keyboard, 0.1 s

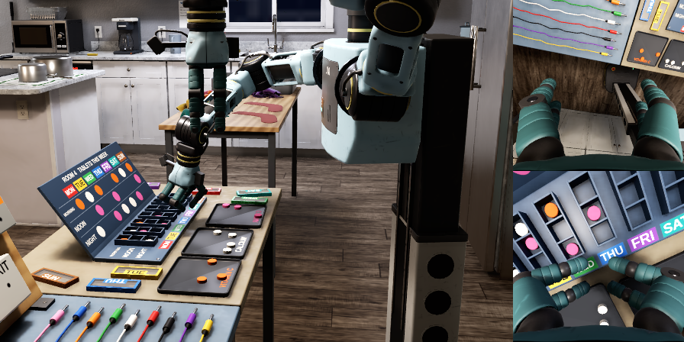R -201 520 1523, -18 98 11, 55 0 83, 22, tips 19 -19 109, 19 19 109, -19 19 109, -19 -19 109. L -76 172 963, 0 100 0, -4 0 100, 112, tips 19 66 131, 19 -66 131, -19 -66 131, -19 66 131. Base. Camera 572, 0 26 96, 100 1 0

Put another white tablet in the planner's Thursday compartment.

R> d18 f5 s8 e5 x1
